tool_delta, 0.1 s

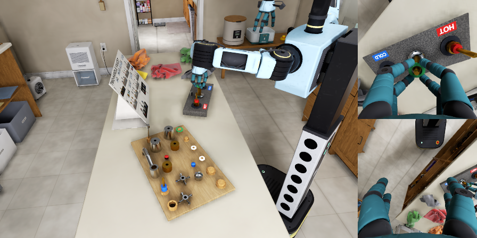R 451 398 1337, 0 100 0, -70 0 -71, 112, tips 19 -66 131, 19 66 131, -19 66 131, -19 -66 131. L 92 660 1181, 0 100 0, -57 0 -82, 8, tips 19 11 131, 19 -13 131, -19 -14 130, -19 12 131. Base. Camera 767, -2 61 80, 100 4 0

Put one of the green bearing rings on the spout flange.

R500500500500500500500 L500500529500500500492t499496499i501506498m501506498r501493497 B500500500
